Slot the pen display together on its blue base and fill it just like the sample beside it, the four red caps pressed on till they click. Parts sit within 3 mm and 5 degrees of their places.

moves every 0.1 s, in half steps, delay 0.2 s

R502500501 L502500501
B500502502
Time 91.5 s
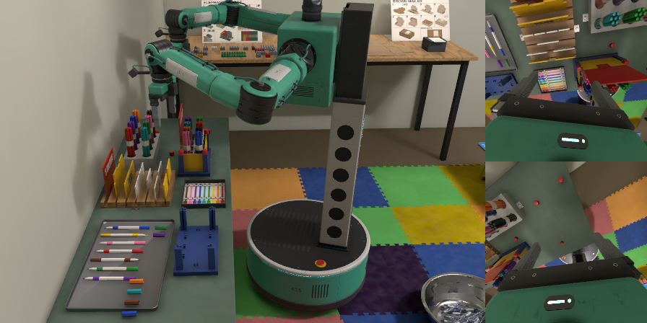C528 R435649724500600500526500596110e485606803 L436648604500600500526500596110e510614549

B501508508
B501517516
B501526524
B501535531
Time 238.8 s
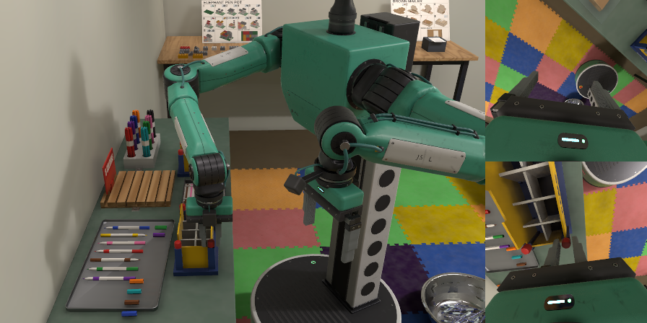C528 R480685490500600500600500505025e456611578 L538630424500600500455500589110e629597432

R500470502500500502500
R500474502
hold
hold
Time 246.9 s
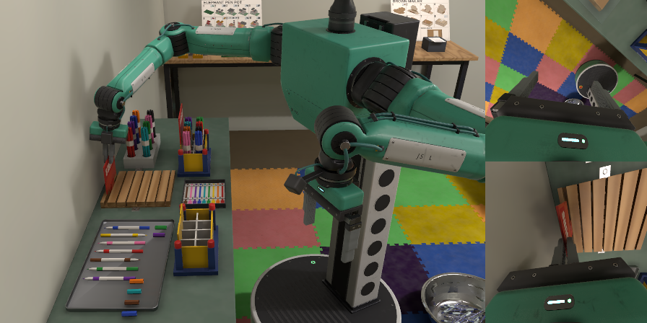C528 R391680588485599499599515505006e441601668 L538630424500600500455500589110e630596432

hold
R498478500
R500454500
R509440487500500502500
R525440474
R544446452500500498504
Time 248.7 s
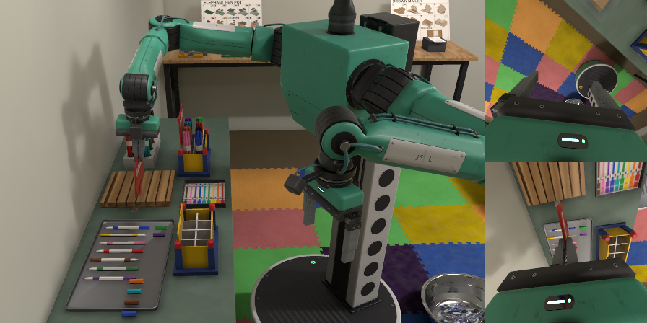C528 R428655544493600500600507505004e437589637 L538630424500600500455500589110e629597432

R572482421499500494500
R572484423499500494500
R567486427499500496500
R559490437499500496500e522484427
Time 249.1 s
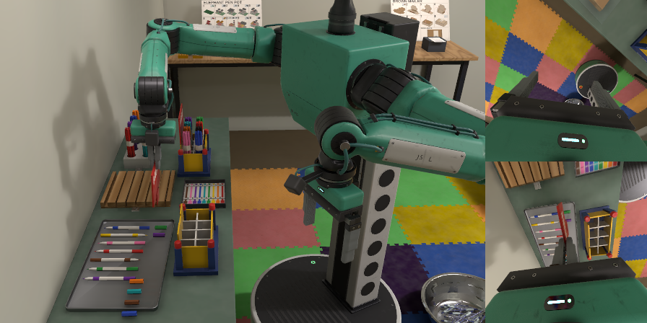C528 R443651527496600500600504505004e438588620 L538630424500600500455500589110e629597432

R550496449e520490438
R535502465500500498500e516494455
R524506478e511502469
R510504491e506502482
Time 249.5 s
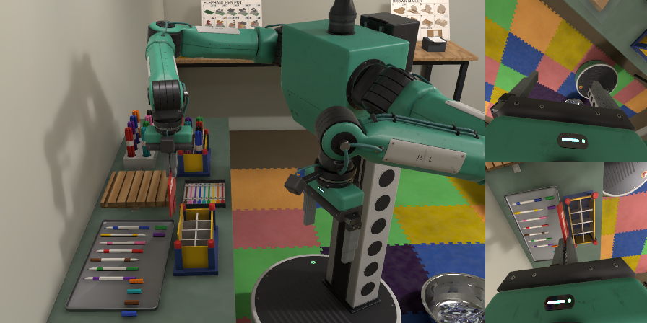C528 R454649514499600500600501505004e442587605 L538630424500600500455500589110e629597432

R504502499e503500493
Re501496498
hold
hold
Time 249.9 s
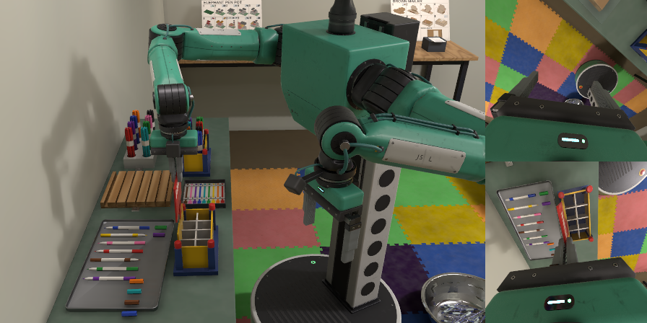C528 R458650509500600500600500505004e443588602 L538630424500600500455500589110e629597432

hold
hold
R499500504
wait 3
R503506503
R503512503500498500500
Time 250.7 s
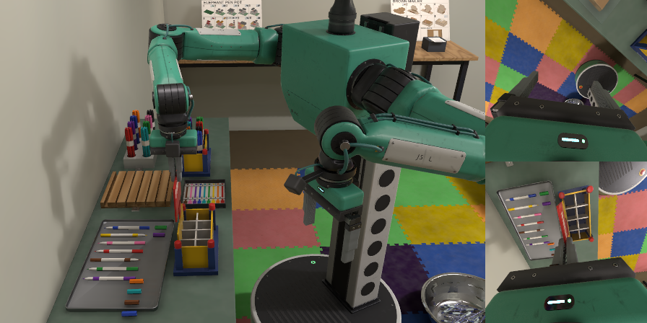C528 R458650510500600500600500505004e443588602 L538630424500600500455500589110e629597432

R503518503
R501520504
R501522504
R500522502
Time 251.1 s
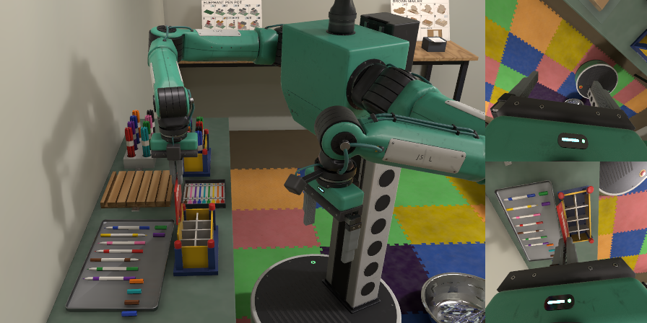C528 R459652510500600500600500505004e443589602 L538630424500600500455500589110e629597432

hold
hold
R501500504
hold
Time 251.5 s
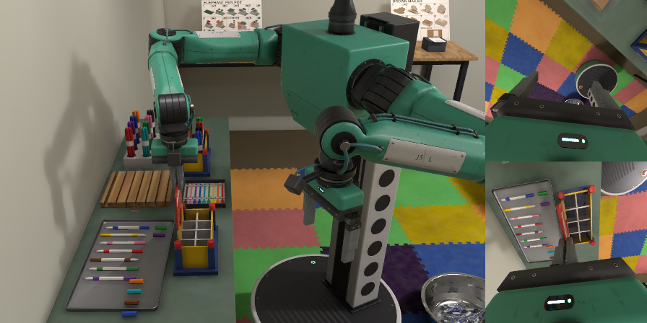C528 R458656510500600500600500505004e443591601 L538630424500600500455500589110e629597432

R501504504500500500509
R500512502
R500520502
R500516502
hold
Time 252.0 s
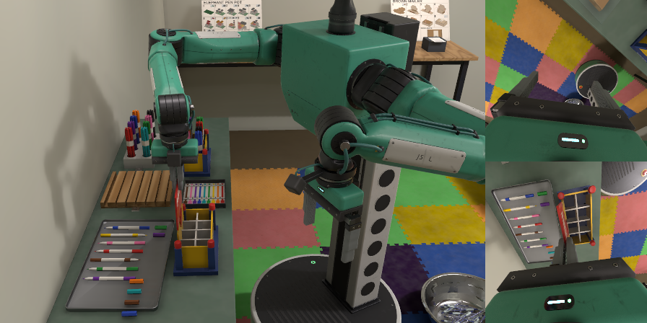C528 R458657510500600500600500505004e443592601 L538630424500600500455500589110e629597432

hold
hold
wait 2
R501502504500500500514
hold
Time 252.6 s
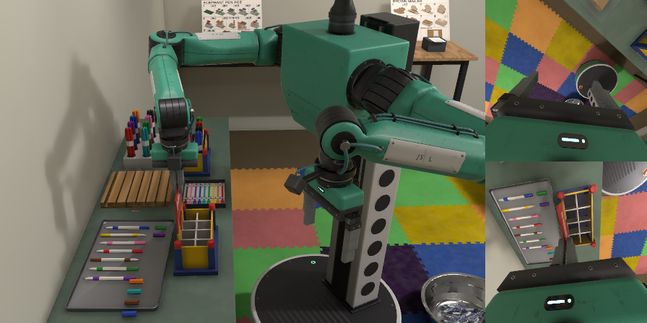C528 R458659510500600500600500505004e443593601 L538630424500600500455500589110e629597432

hold
hold
hold
hold
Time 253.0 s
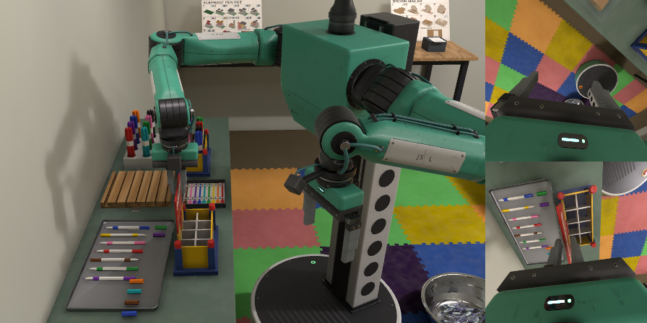C528 R458659510500600500600500505018e443593601 L538630424500600500455500589110e629597432

R499482506
R498464517500496500500
R489458542500488500500
R482468570500480500520
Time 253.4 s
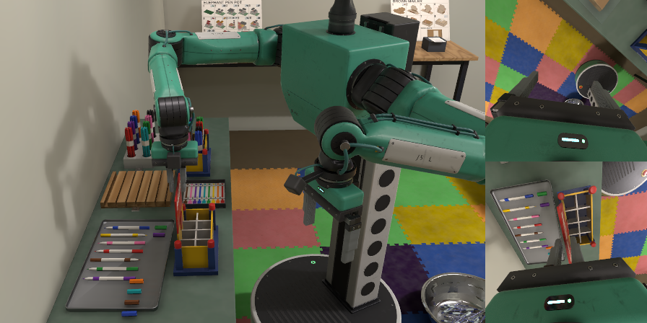C528 R458656510500600500600500506018e443592602 L538630424500600500455500589110e629597432

R471484593500474500500
R467496604500470500500
R466506609500470498500e484492605
R468510608500470498500
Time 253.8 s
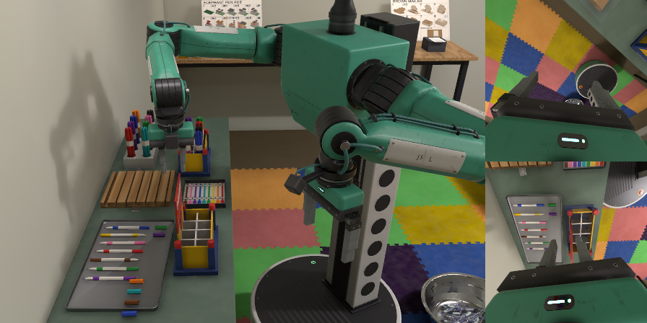C528 R454651525499600500598501521038e439588615 L538630424500600500455500589110e629597432

R468512608500468500500
R468514606502468500500
R466514607502470500500
R466514609502470500500
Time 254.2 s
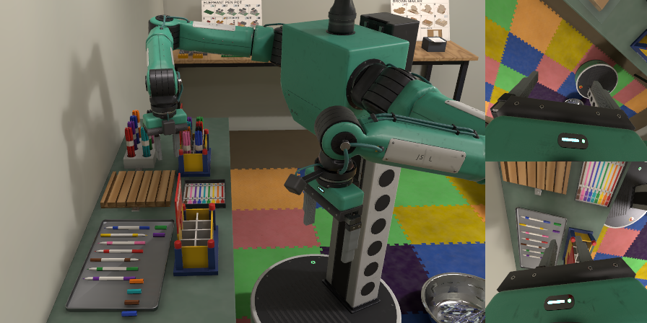C528 R447652545500600499592500540038e437589638 L538630424500600500455500589110e629597432

R466514609500468500500
R468514608500468500500e526500599
R468514608500470500500
R468512608500470500500
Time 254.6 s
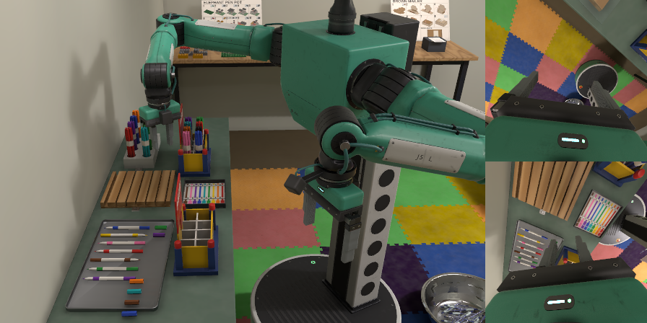C528 R439655570500600500578500562038e439592660 L538630424500600500455500589110e629597432

R466514609502468500500
R466514609502468500500
R466514607500470500500e549502585
R468514606500470500500e550500579 Le496488499
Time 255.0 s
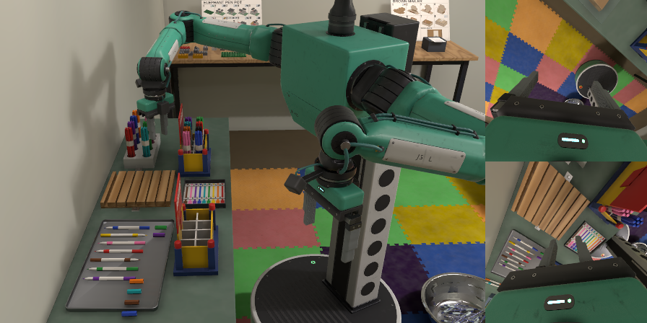C528 R432657592500600500562500578038e447594682 L538630424500600500455500589110e629598432

R468514606502468500500
R468514608502468501500
R468514606500468502500
R466512607500468500500
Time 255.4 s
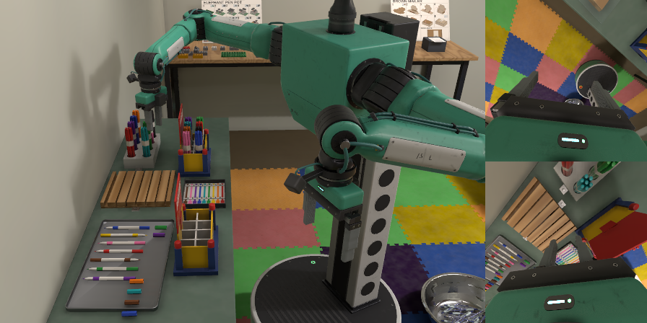C528 R425660615500600500543500590038e458596699 L538630424500600500455500589110e629597432

R468514606500468500500
R468514606500470500500
R469514604502470500500
R470516600502470500500
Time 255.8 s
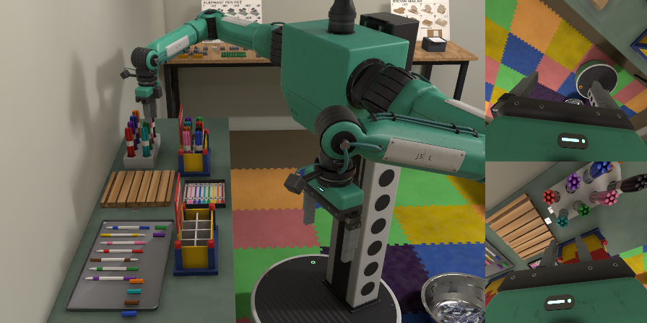C528 R418663637500600499521501598038e470598712 L538630424500600500455500589110e629597432

R473518587500474500500
R478518571500478502500
R485516551500484502500
R491514531500490500500
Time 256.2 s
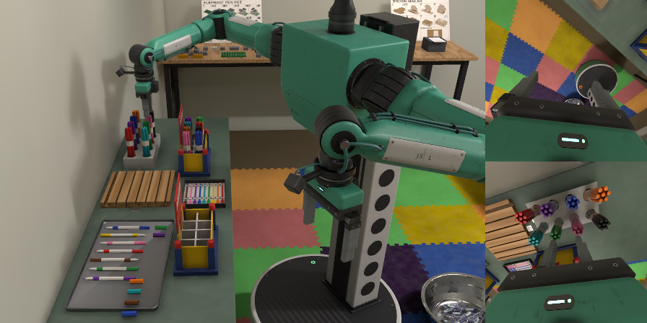C528 R412666656501600499502501600038e479600719 L538630424500600500455500589110e629597432

R497510515
hold
hold
hold
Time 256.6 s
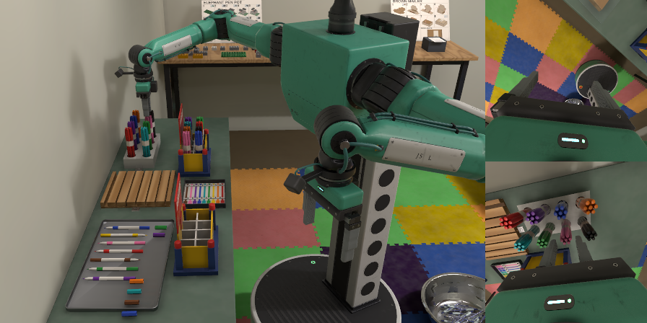C528 R410668662500600499495501600038e482600721 L538630424500600500455500589110e629597432

hold
hold
R501500498
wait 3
R502528501
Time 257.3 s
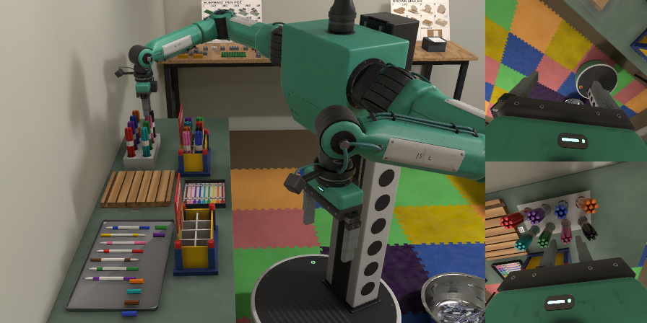C528 R410668662500600500495500600038e481600721 L538630424500600500455500589110e629597432

R502552501502500501500
R502548501
R500526500
R502512500
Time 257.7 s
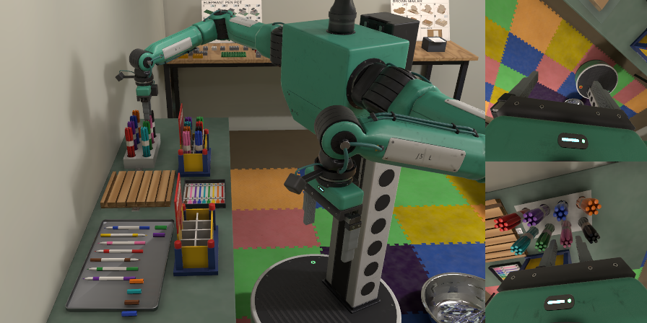C528 R410673662500600500495500600038e481601720 L538630424500600500455500589110e629597432

hold
hold
R500500500498500500462
hold
